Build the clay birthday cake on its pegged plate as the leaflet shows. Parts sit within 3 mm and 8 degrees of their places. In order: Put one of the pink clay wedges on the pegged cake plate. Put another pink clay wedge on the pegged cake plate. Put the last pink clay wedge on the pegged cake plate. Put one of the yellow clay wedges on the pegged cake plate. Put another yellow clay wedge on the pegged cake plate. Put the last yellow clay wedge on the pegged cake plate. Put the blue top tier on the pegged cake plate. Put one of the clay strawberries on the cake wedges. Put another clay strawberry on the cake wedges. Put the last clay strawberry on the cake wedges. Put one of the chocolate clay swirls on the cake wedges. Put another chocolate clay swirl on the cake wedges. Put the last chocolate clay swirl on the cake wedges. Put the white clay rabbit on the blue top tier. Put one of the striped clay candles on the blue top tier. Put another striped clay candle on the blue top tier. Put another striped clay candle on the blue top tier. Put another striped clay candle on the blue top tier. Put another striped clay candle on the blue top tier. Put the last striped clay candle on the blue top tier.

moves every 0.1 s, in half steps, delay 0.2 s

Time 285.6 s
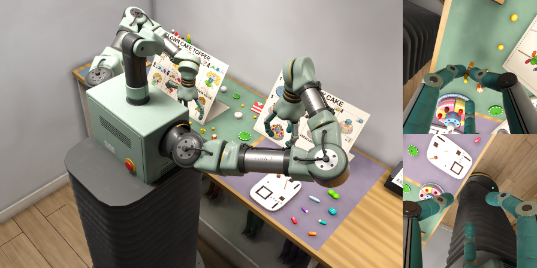C544 R573713476500600500434500424054t500465647i530517647m470518646e583676410 L500777572496600495494504600041t500507646i511492649m444467647e450690605

L645484398488562498500
L634484405490556499500
L618486417491546497500
L602486428492536497500
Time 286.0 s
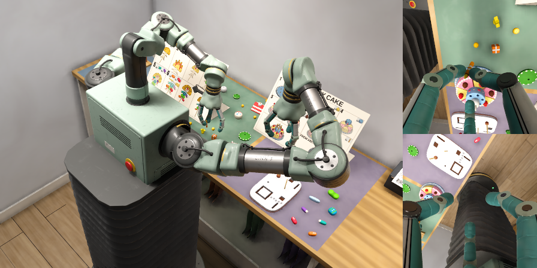C544 R573713476500600500434501424054t500465647i530517647m470518646e583676410 L523775556492599492529510595041t500507645i511492649m444467647e474691593

L580490442494526498500
L561492455496518499500
L539496471
L520502483499506497500
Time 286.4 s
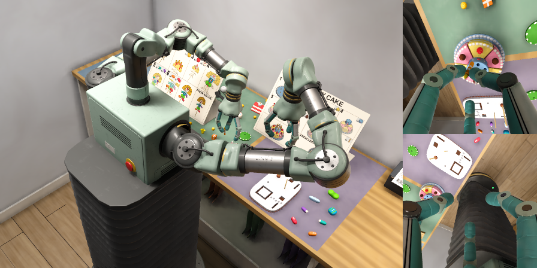C544 R573713476500600500434501424054t500465647i530517647m470518646e583676410 L539774545491599490546513588041t500507645i511492649m444467647e487692583

L506516494
L501530498
L497540501
L498542499
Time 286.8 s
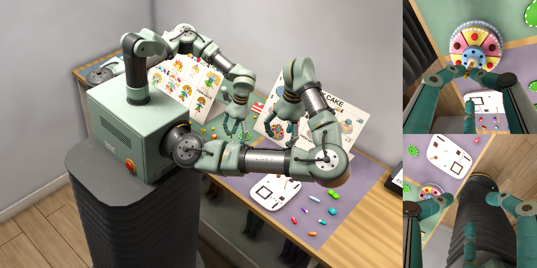C544 R573713476500600500434501424054t500465647i530517647m470518646e583676410 L543775543491599489549514586041t500507645i511492649m444467647e489693581

L498532499
hold
hold
L496500501
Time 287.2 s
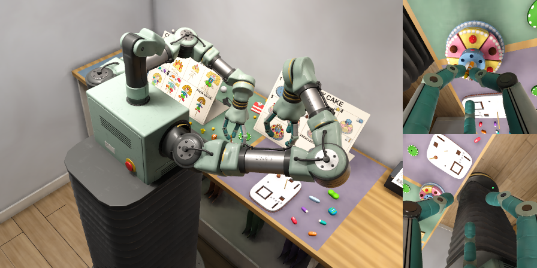C544 R573713476500600500434500424054t500465647i530517647m470518646e583676410 L543781543491599489550514586041t500507645i511492649m444467647e490697581

hold
hold
hold
L497502501498500512500
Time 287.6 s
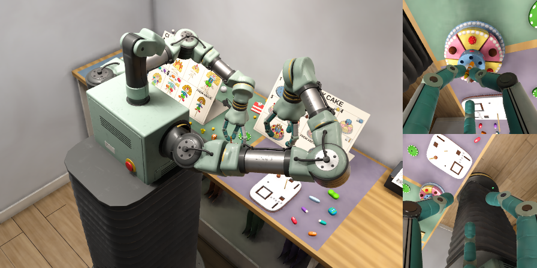C544 R573713476500600501434501424054t500465647i530517647m470518646e583676410 L543781543491599489550514586041t500507645i511492649m444467647e490698581

L497506501495500522500
L497512501495500522500
L498514499
L496518499
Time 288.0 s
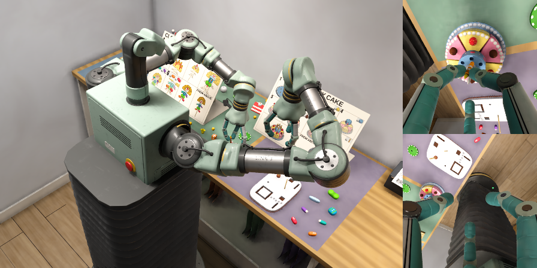C544 R573713476500600500434501424054t500465647i530517647m470518646e583676410 L542782543486598488549517586041t500507645i511492649m444467647e492699578

L496520501
L496520501
L498520499
L498514499
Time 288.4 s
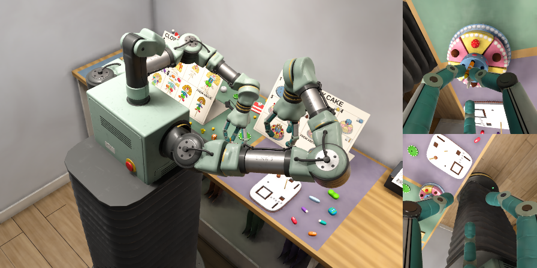C544 R573713476500600500434501425054t500465647i530517647m470518646e583676410 L542785543481597487548521585041t500507645i511492649m444467647e493701577

hold
hold
hold
hold
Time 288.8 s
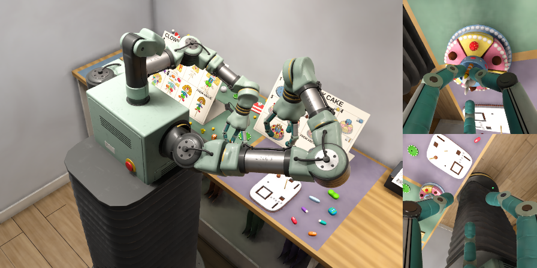C544 R573713476500600500434501424054t500465647i530517647m470518646e583676410 L543787543481597487548520585041t500507645i511492649m444467647e494703577

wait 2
Lt500504499i503498500
hold
Lt500504499i503498500
Lt500504499i503499500
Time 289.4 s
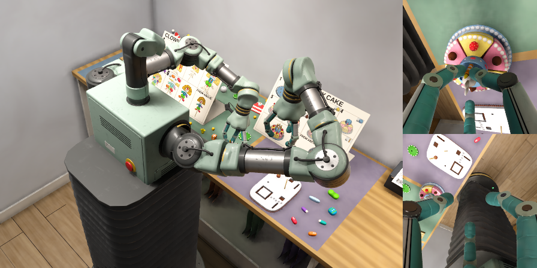C544 R573713476500600500434501424054t500465647i530517647m470518646e583676410 L543787543481597487548520585044t500509645i513491649m444467647e494703577

Lt500506501i504499500
Lt500508502
Lt500508502i503499499
Lt500506501i503499499
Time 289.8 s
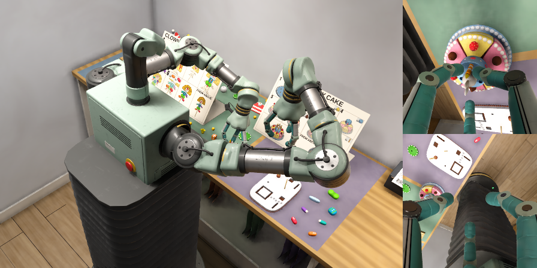C544 R573713476500600500434501424054t500465647i530517647m470518646e583676410 L542787543481597487548520585050t500515645i516490649m444467647e494703577

Lt500503501i503499500
Li503499499
hold
hold
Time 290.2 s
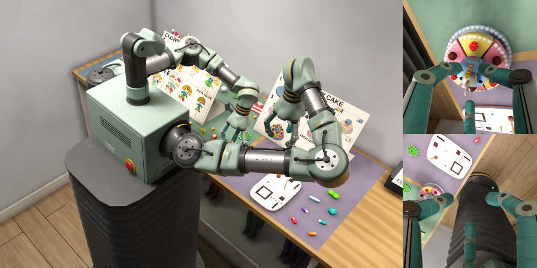C544 R573713476500600500434501424054t500465647i530517647m470518646e583676410 L543787543481597487548520585058t500522647i520489648m444467647e494703577

L496480499i499500499
L496462501
L490436505500502500500
L479422514501502498500
L447430539501506496500
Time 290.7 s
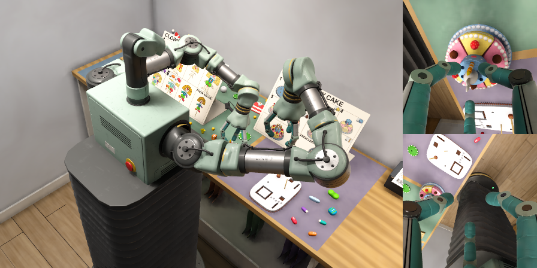C544 R573713476500600500434500424054t500465647i530517647m470518646e583676410 L542784543481597487548520585058t500523647i520488647m444467647e493700577

L413450566502510494500
L382480590503514491500
L365502603504518489500
L357516609504520487500
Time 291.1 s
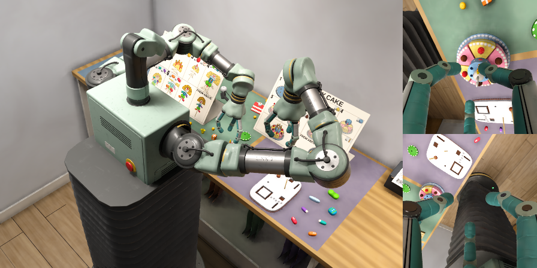C544 R573713476500600501434501424054t500465647i530517647m470518646e583676410 L533775550484598489552518584058t500523647i520488647m444467647e483692586

L354526610504522487500
L355528608506522487500
L355532608506524487500
L355532608506522487500e342500551
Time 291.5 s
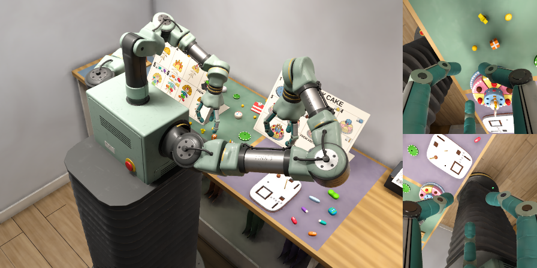C544 R573713476500600500435501424054t500465647i530517647m470518646e583676410 L512779567490599493561512578058t500523647i520488647m444467647e461691600

L356532606506522487500
L364530600506520489500e341514530
L375526592505518491500e344526520
L391524580504514493500e360534511
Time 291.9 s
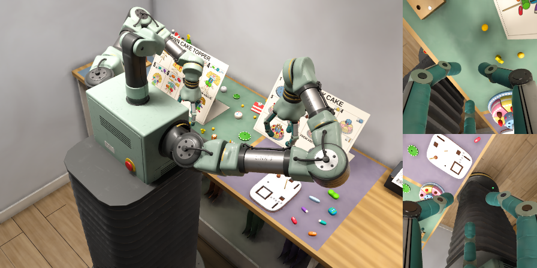C544 R573713476500600501434501424054t500465647i530517647m470518646e583676410 L492783583496600497570505571058t500523647i520488647m444467647e437691608

L405520570504512495500e375540503
L422516557504508495500
L439512545503506497500
L459508529
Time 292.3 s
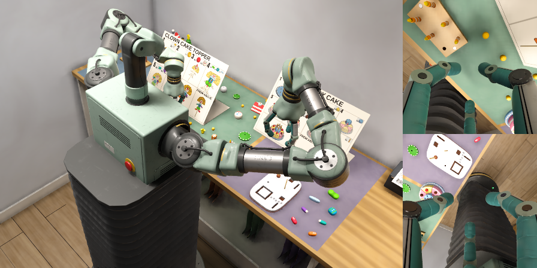C544 R572713476500600500434501424054t500465647i530517647m470518646e583676410 L477787595499600499575502566058t500523647i520488647m444467647e416696609

hold
hold
hold
hold
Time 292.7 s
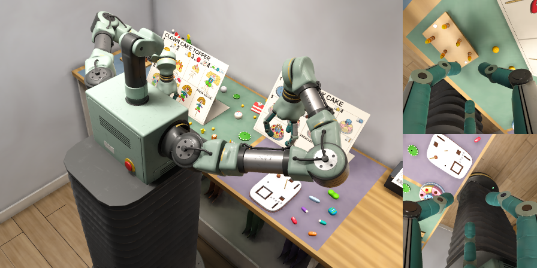C544 R572713476500600500434501424054t500465647i530517647m470518646e583676410 L472788598500600499576500565058t500523647i520488647m444467647e410697608

L499514497502500501500
L501532498503500499500
L501550498
L500558500
L498554499
